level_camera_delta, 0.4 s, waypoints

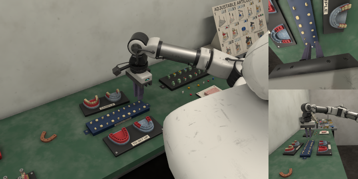R 10 627 807, 0 100 0, -55 0 84, 16. Base. Camera 689, -1 60 80, 100 1 0

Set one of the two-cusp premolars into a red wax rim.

R506507508
